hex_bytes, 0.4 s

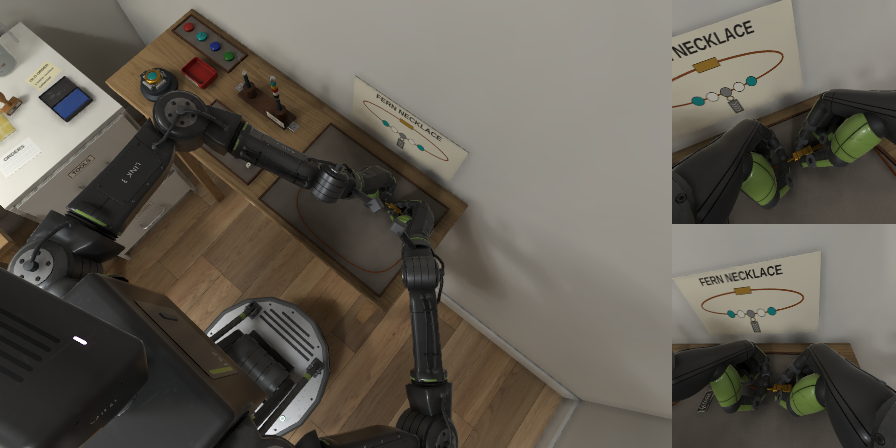R 134 875 319, -48 70 53, 73 -1 68, 0, tips 12 36 124, 16 56 126, 7 45 63, -10 43 56, -22 42 51. L 112 893 341, 28 93 -23, -64 0 -77, 0, tips 17 -38 106, 19 -52 108, 6 -45 63, -10 -43 56, -22 -42 51. Base. Camera 1795, -1 95 30, 100 1 0

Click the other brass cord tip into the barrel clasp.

7FC8008067AD805853FFF80080080080080080080080080080080080080080080084F7FF809800800800FFF800800800800800800800800800800800800800800800800800800
